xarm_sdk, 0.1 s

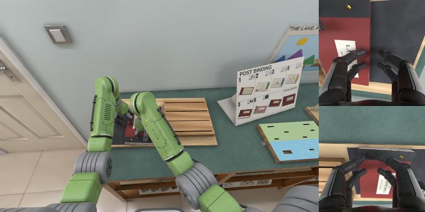R 476 48 65, 7 0 -100, -4 100 0, 28, tips 19 -22 146, 18 22 147, -18 22 146, -18 -21 146. L 567 170 49, 0 -13 -99, 3 99 -13, 28, tips 18 22 146, 18 -22 147, -18 -22 147, -18 21 147. Base. Camera 109 -1 729, 63 -2 -78, -2 -100 0
right.set_servo_cartesian([475.6, 47.8, 65.3, -179.9, 3.8, -177.5])
right.set_gripper_position(187)
right.move_thumb(18.6, -22.0, 146.4)
right.move_index(18.4, 21.7, 146.6)
right.move_middle(-18.4, 21.7, 146.4)
right.move_ring(-18.4, -21.1, 146.4)
left.set_servo_cartesian([566.7, 169.6, 49.1, -172.7, 0.1, 178.1])
left.set_gripper_position(188)
left.move_thumb(18.3, 21.7, 146.4)
left.move_index(18.4, -22.2, 146.9)
left.move_middle(-18.4, -22.1, 146.8)
left.move_ring(-18.4, 21.5, 146.7)
base.move(0.0, 0.0, 0.0)

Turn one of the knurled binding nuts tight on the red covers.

right.set_servo_cartesian([473.6, 56.8, 64.7, -179.9, 3.8, -149.0])
right.set_gripper_position(184)
right.move_thumb(18.6, -22.1, 146.3)
right.move_index(18.4, 21.6, 146.7)
right.move_middle(-18.4, 20.9, 145.8)
right.move_ring(-18.4, -21.1, 146.2)
left.set_servo_cartesian([566.2, 169.9, 47.2, -172.9, 0.0, 178.1])
left.set_gripper_position(199)
left.move_index(18.4, -23.4, 147.6)
left.move_middle(-18.4, -21.9, 147.4)
left.move_ring(-18.4, 21.8, 146.8)
base.move(0.1, 0.1, 0.0)
